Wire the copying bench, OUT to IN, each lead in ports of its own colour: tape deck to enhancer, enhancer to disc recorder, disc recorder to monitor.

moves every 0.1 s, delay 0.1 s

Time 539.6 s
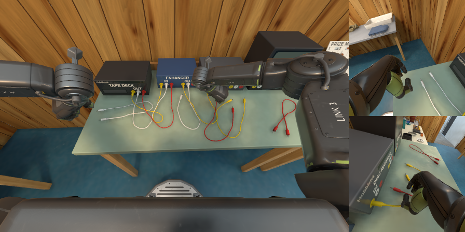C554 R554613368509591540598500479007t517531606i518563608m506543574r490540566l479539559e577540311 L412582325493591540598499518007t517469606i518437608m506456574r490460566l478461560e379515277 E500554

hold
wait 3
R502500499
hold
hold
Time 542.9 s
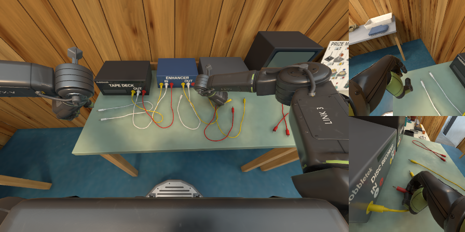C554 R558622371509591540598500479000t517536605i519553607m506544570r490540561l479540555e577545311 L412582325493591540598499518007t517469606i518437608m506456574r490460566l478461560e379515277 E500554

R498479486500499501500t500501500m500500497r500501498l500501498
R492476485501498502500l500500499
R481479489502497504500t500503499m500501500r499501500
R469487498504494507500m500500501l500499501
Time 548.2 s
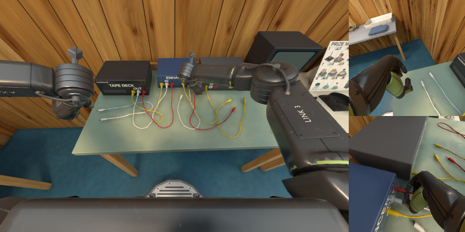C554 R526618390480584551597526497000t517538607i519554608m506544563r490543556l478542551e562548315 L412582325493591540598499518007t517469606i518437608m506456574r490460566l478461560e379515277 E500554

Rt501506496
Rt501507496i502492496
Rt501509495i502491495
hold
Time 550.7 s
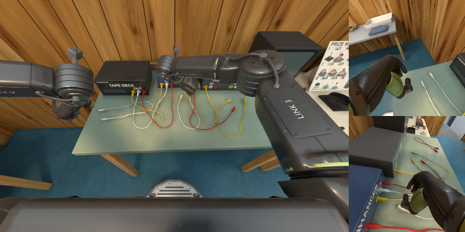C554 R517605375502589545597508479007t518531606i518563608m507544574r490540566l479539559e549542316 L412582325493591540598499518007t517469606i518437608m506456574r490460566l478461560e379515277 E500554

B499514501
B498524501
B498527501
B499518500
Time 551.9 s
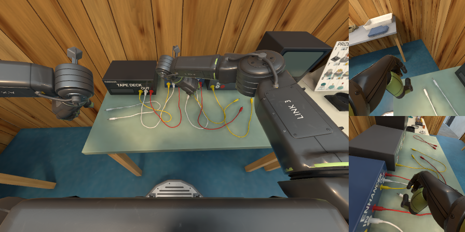C554 R517605375502589545597508478007t518531606i518563608m507544574r490540566l479539559e549542316 L412582325494591540598499518007t517469606i518437608m506456574r490460566l478461560e379515277 E500554

hold
hold
R496501493499502498500
R492503488498504497500
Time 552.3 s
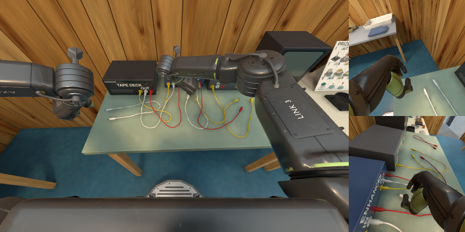C554 R516605374504590544597507477007t518531606i518563608m507544574r490540566l479539559e547542316 L412582325493591540598500518007t517469606i518437608m506456574r490460566l478461560e379515277 E500554

R490507485497505496500e482513499 Le500500500
R490512484496506495500e482521498 Le500499500
R494515489497504497500e486522498
R499515495499502499500e495520498
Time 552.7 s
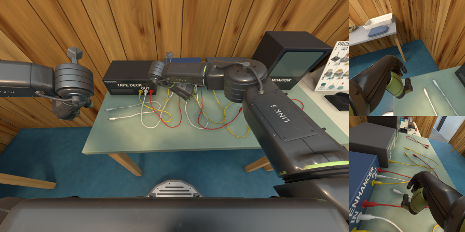C554 R512611368512591539595500470007t518531606i518563608m507544574r490540566l479539559e541550315 L412582325493591540598499518007t517469606i518437608m506456574r490460566l478461560e379515277 E500554

R501509498
hold
R501498499
hold
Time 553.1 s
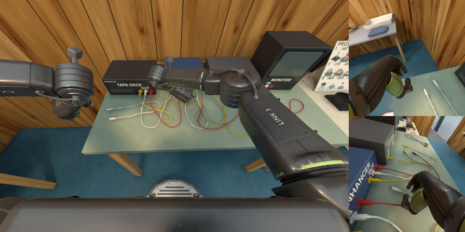C554 R512613368512591539595500469007t518531606i518563608m507544574r490540566l479539559e541552315 L412582325493591540598499518007t517469606i518437608m506456574r490460566l478461560e379515277 E500554

hold
R506507504e500508499
R510515508500501500500e499517498
R511519509500502500500e497518497
R510519508e497517497
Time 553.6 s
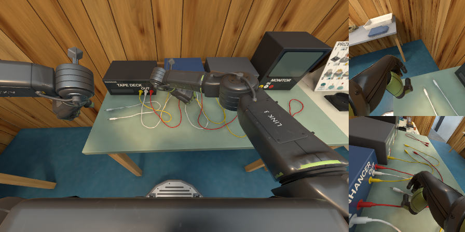C554 R515618370513591538595500468007t518531606i518563608m507544574r490540566l479539559e541558314 L412582325493591540598499518007t517469606i518437608m506456574r490460566l478461560e379515277 E500554

R506515504e498513497
R503511500e498513497
R501505499e498507498
hold
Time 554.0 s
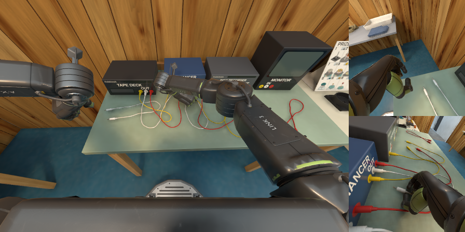C554 R517624372513591539595500468007t518531606i518563607m507544574r490540566l479539559e540562314 L412582325493591540598499518007t517469606i518437608m506456574r490460566l478461560e379515277 E500554

hold
Ri500500501
Rt499500501
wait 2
Rt499505500i500496500
hold
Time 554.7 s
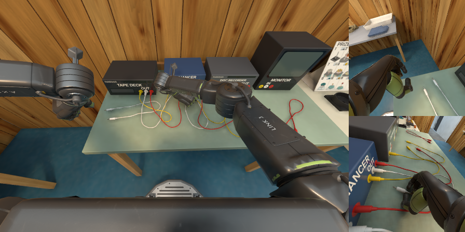C554 R517624372513591539595500468006t518532606i518562607m507544574r490540566l479539559e540562314 L412582325493591540598499518007t517469606i518437608m506456574r490460566l478461560e379515278 E500554

Ri500495500
Ri500496500
Ri500496501
Rt499497501i500496501
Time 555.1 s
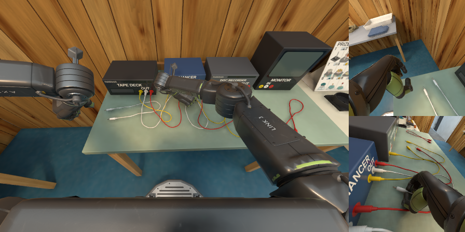C554 R517624372513591539595500468000t518536606i519557607m507544574r490540566l479539559e540562314 L412582325493591540598499518007t517469606i518437608m506456574r490460566l478461560e379515278 E500554

Ri500496501
Ri501496500
Rt500501500i500499500
Rt500504499i500498499m500500498r500500498l500500498
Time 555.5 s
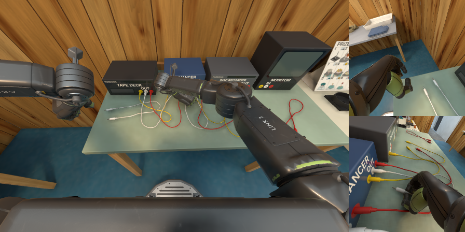C554 R517624372513591539595500468000t518534606i519553607m507544574r490540566l479539559e540562314 L412582325493591540598499518007t517469606i518437608m506456574r490460566l478461560e379515278 E500554

Rt500505498i500498498m500500497r500500497l501500497
Rt500505498i501496498m500500497
R501499499m500500497r500500497l501501497
R501495499m500500497r500500497
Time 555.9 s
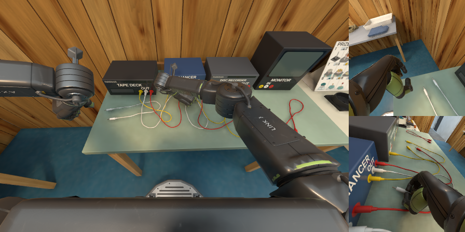C554 R517624372513591539595500468000t518536605i519553607m507544571r490540563l479539556e540562314 L412582325493591540598499518007t517469606i518437608m506456574r490460566l478461560e379515277 E500554

R501487499
R502477499t500503499i500497499m500500497r500500497l500500498
R511473499501498502500t500502500i500498500m500500497
R525474500503495504500r500501499e540476506
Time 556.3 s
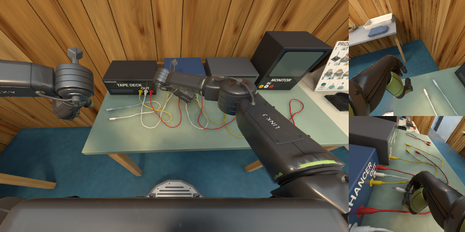C554 R519616372512591539595501469000t518536606i519553608m507544567r490540559l479540554e545558315 L412582325493591540598499518007t517469606i518437608m506456574r490460566l478461560e379515277 E500554

R541481500504493505500t500503499
R551492499504491507500i500497498
R556498499504490509500t500504498i500496498 L501499499
R556499500505489509500t501505498i501496498r499501499l500501500
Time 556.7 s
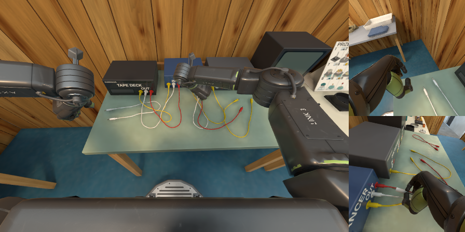C554 R538612372497589546598513482000t517536606i519553608m507544566r490541559l479540553e574551312 L412583325493591540598499518007t517469606i518437608m506456574r490460566l478461560e379515277 E500554

R554501501504490508500i501495498m500501498r499501498l500501499
R551505503503491508500t500504498i500497498m500501499
R539511507503493507500t500503499i500498499r500501500
R521517511502496503500m500499502r500500501l500499501
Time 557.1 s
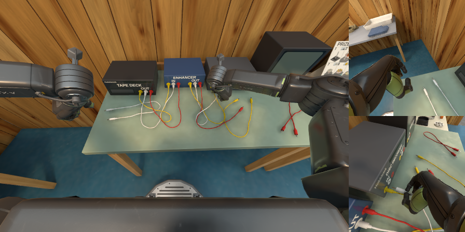C554 R558614374479585549597525497000t518536606i519553608m507545565r490542558l478541552e596551301 L411582325493591540598499518007t517469606i518437608m506456574r490460566l478461560e378515277 E500554

R508515509r500499502
R502507504500500500500m500499502l501499502
hold
hold
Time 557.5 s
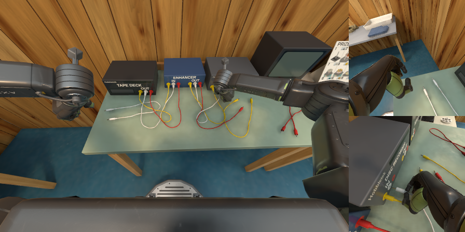C554 R561619377478585549597526498000t518536607i519553608m507543567r490541560l479540554e596553300 L411583325493591540598499518007t517469606i518437608m506456574r490460566l478461560e379515277 E500554

hold
hold
hold
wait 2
R498498499
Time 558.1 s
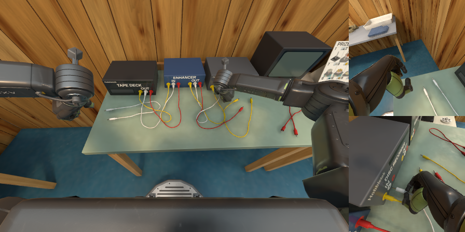C554 R561619377479585549597526498000t518536607i519553608m507543567r490541560l479540554e596553301 L411583325493591540598499518007t517469606i518437608m506456574r490460566l478461560e379515277 E500554

hold
hold
hold
R501499502
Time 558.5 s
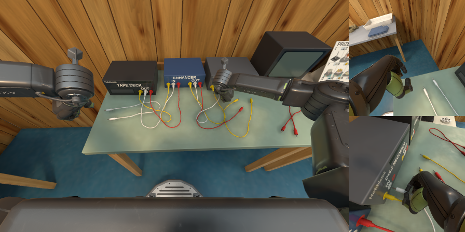C554 R560618377479585549597526498000t518536607i519553608m507543567r490541560l479540554e596553301 L411583325493591540598499518007t517469606i518437608m506456574r490460566l478461560e379515277 E500554

R501499504500501500500
R500499504
R500499504
R501499504
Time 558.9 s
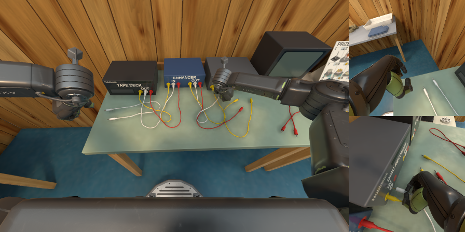C554 R560618379479585549597526497000t517536607i519553608m507543567r490541560l479540554e595553302 L411583325493591540598499518007t517469606i518437608m506456574r490460566l478461560e379515277 E500554

R501499503
R500499502
hold
R500498500
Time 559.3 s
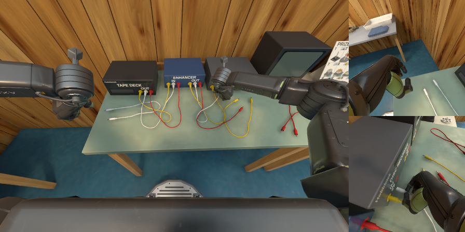C554 R560618380479585549597526497000t517536607i519553608m507543567r490541560l479540554e594553302 L411583325493591540598499518007t517469606i518437608m506456574r490460566l478461560e379515277 E500554

Rt501504498i501496498
Rm500501500r500501499l500501499
Rt501505498i501495498m500501499r500501498
Ri501495497m500501498l500501498
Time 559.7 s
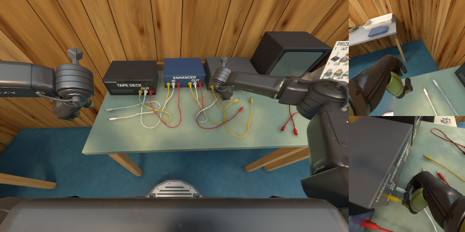C554 R560618380479585549597526497000t518536607i519553608m507544567r490542559l478541554e594553302 L411583325493591540598499518007t517469606i518437608m506456574r490460566l478461560e379515277 E500554

Rt501506497i501494497m500500497r500501497l500501498
Rt500507497i501493496m500500497
R501498501500497500500t501509495i502491494
R502497502501495500500m500501499l500500499
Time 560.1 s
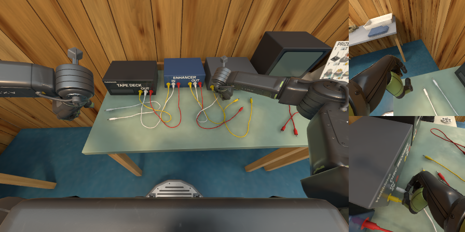C554 R560618380479585549597526497000t517537607i519553608m507544564r490543557l478542552e594553302 L411583325493591540598499518007t517469606i518437608m506456574r490460566l478461560e379515277 E500554

R502497504t501509495
R501497506
R499498506500499500500
R499498506r500501499
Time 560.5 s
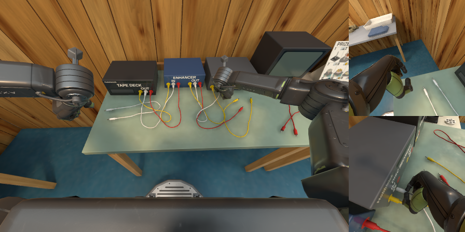C554 R561618382477585548597526501000t517537606i519553608m507545563r490543557l478541551e594553302 L411582325493591540598499518007t517469606i518437608m506456574r490460566l478461560e378515278 E500554

R499497506
R499497506
hold
hold
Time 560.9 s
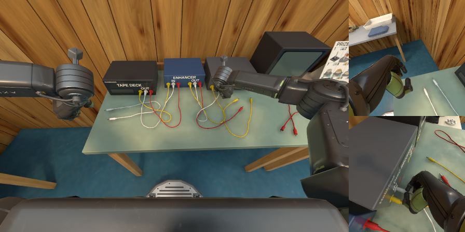C554 R561618383477585548597526501000t517537606i519553608m507545563r490544556l478541551e594553303 L411583325493591540598499518007t517469606i518437608m506456574r490460566l478461560e379515278 E500554

hold
R499498501
R499498500
R499497501
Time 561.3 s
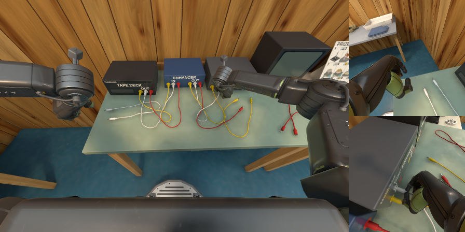C554 R561618383477584548597526501000t517537606i519553608m507545563r490544556l478541551e594553303 L411583325493591540598499518007t517469606i518437608m506456574r490460566l478461560e379515278 E500554

R499496502
R498498502
R498500503
R498500505
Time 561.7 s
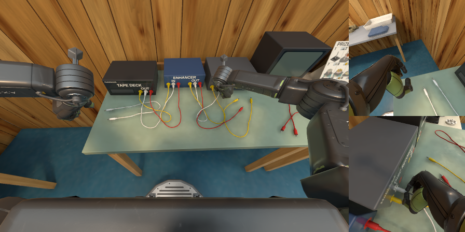C554 R561618383477585548597526501000t517537606i519553608m507545563r490544556l478541551e593553303 L411582325493591540598499518007t517469606i518437608m506456574r490460566l478461560e378515278 E500554

R498498506
R499497506
hold
hold
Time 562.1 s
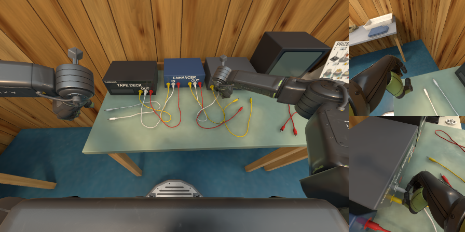C554 R560618383477585548597526501000t517537606i519553608m507545563r490544556l478541551e593553304 L411582326493591540598499518007t517469606i518437608m506456574r490460566l478461560e379515278 E500554

R500498502
R500499499
R500499497500500500500
R500499496
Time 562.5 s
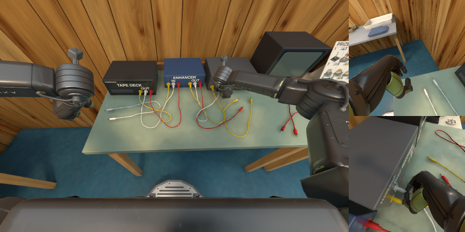C554 R561618383477584548597526502000t517537606i519553608m507545563r490544556l478541551e594553302 L411583325493591540598499518007t517469606i518437608m506456574r490460566l478461560e379515278 E500554

hold
hold
hold
hold
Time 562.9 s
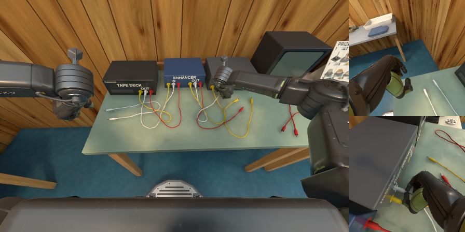C554 R561618382477584548597526501000t518537606i519553608m507545563r490544556l478541551e594553302 L411583325493591540598499518007t517469606i518437608m506456574r490460566l478461560e378515277 E500554

R500499497i502491495
R500498496t500505497i501495496m500500502r500499502l501500501
R500496495t500499500i500503499m500500504r500498506l501498505
R500493494t499494502i499509500m500499506
R501484494500501500500t499494500i499510500m499499508r500499504l501498507
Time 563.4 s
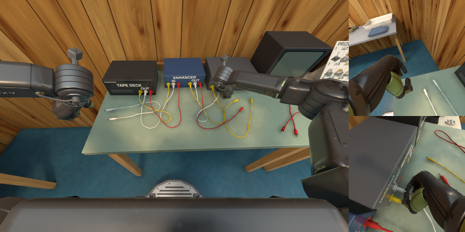C554 R560617381477585548597526501000t518536606i519556607m507545567r490542561l479540555e595552301 L411583325493591540598499518007t517469606i518437608m506456574r490460566l478461560e378515277 E500554

R503476494500502499500i499507500r500500502
R505478488499507498500m500499504r500500502
R508485481498513496500m500500502r500500502
R511491477498516495500r500500502l500500501
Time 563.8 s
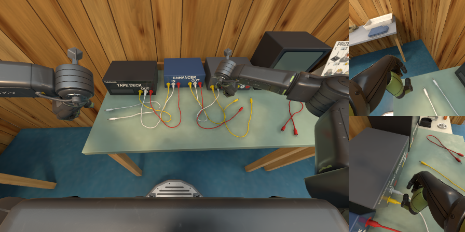C554 R563608376485586549597522490007t517531606i518563607m506543573r490541563l479539559e596548301 L411583325493591540598499518007t517469606i518437608m506456574r490460566l478461560e379515277 E500554

R511497475497517495500m500500501
R511499475497517495500r500499501
R511500476497517495500r500499501
R511500476496517496500e496494503
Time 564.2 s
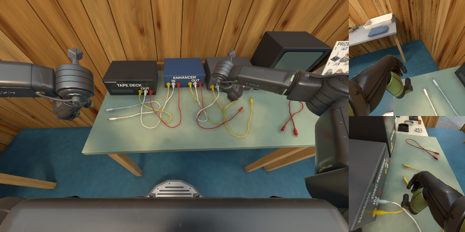C554 R569608365504588547592514465007t517531606i518563607m506543574r490541565l479539560e596548301 L411583325493591540598499518007t517469606i518437608m506456574r490460566l478461560e379515277 E500554

R511499476495517496500e496490504
R511498476495517496500r500500501e496489503 Le500501499
R511500476495516496500e497491502 Le500501499
R511500477496516497500e498493501
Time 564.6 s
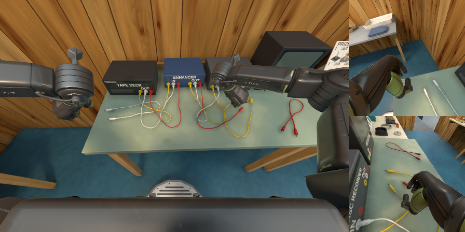C554 R574608354521590537581506442007t517531606i518563607m506543574r490540566l479539560e594543302 L411582325493591540598499518007t517469606i518437608m506456574r490460566l478461560e379515277 E500554

R510503479496515497500e498494501
R508511485496511498500e495496503
R505516491498507499500e493496504
R502511495499503500500
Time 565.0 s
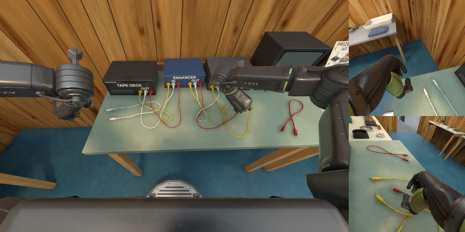C554 R578612347529591529570500428007t517531606i518563607m506543574r490540566l479539560e593541303 L411582325493591540598500518007t517469606i518437608m506456574r490460566l478461560e379515277 E500554

hold
R500499499
hold
hold
hold
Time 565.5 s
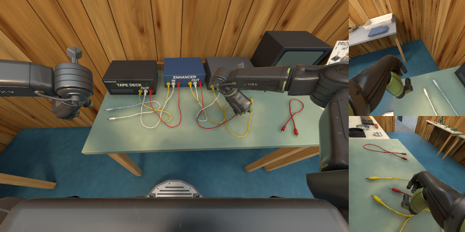C554 R578613347529591528569500428007t517531606i518563607m506543574r490540566l479539560e593541303 L411582325493591540598499518007t517469606i518437608m506456574r490460566l478461560e379515277 E500554

R506507501
R511515503
R512519503
R511518503
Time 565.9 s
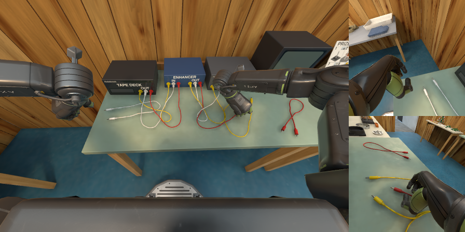C554 R581619348529591528569500428007t517531606i518563607m506543574r490540566l479539560e593544303 L411582325493591540598499518007t517469606i518437608m506456574r490460566l478461560e379515277 E500554

R507515501
R503510500
R500506499
hold
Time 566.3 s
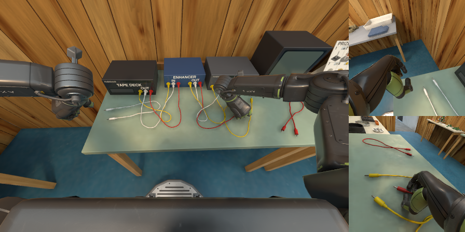C554 R583623349529591528569500428007t518531606i518563607m506543574r490540566l479539560e593547303 L411582325493591540598499518007t517469606i518437608m506456574r490460566l478461560e379515277 E500554

Ri500499501
R500501499
hold
Rt499500501
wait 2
Rt499505500i500495500
hold
Rt500504500
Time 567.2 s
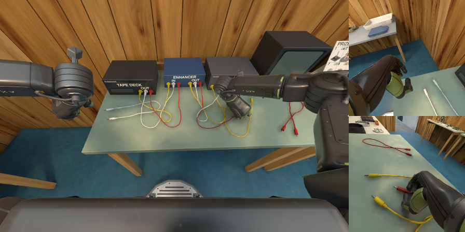C554 R583623349529591528569500428002t518534606i518559608m506543574r490540566l479539560e593547304 L411582325493591540598499518007t517469606i518437608m506456574r490460566l478461560e379515277 E500554

Ri501495500
hold
Rt500496501i501496501
Ri500496500
